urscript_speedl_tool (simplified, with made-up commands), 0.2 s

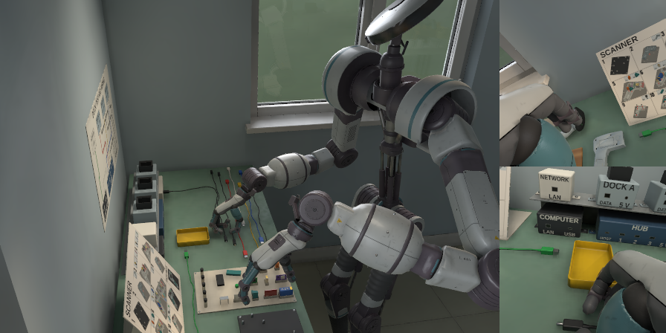R -88 1173 1540, 1 91 -41, -100 4 5, 10, tips 24 37 133, 26 80 135, 9 54 93. L 54 859 911, 0 100 0, 89 0 46, 119, tips 21 14 152, 30 -130 154, 6 -130 154. Base. Camera 1911, 0 49 87, 100 -1 0

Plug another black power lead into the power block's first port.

right: speedl(in_tool([0.020, 0.013, 0.053, 0.00, 0.01, 0.02]), a=5)
right: rq_move(233)
right: set_thumb([0.000, 0.000, 0.000])
right: set_index([0.000, 0.000, 0.000])
right: set_middle([0.000, 0.000, 0.000])
left: speedl(in_tool([0.000, 0.000, 0.000, 0.00, 0.00, 0.00]), a=5)
left: rq_move(0)
left: set_thumb([0.000, 0.000, 0.000])
left: set_index([0.000, 0.000, 0.000])
left: set_middle([0.000, 0.000, 0.000])
set_base([0.000, 0.000, 0.00])
